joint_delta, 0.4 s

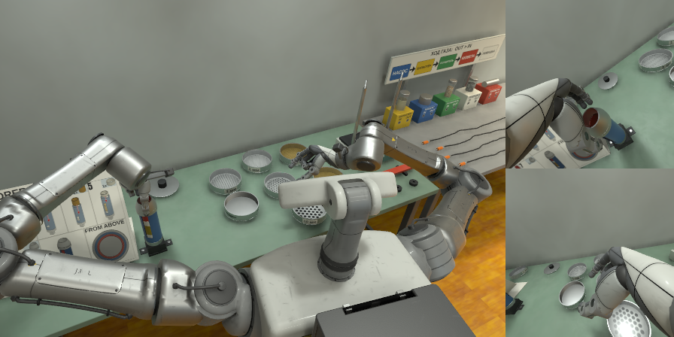R joints 47 66 -22 131 -111 64 -90, 504 -99 983, 5 74 -68, 100 -7 0, 36, tips 13 15 134, 16 87 135, 7 47 80, -11 43 71. L joints 113 102 -102 123 -99 64 -124, 505 361 970, 0 -1 -100, -99 -17 0, 72, tips 11 -7 134, 25 -94 135, 7 -95 135, -11 -43 71. Torso joints 564. Base. Camera -304 261 1711, 75 -20 -63, -26 -97 1

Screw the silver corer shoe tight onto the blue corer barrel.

R500500500501500500501500t500500500i500500500m500500500r500500500 L553561563550545631540499t500499500i500500500m500500500r500500500 B500500500
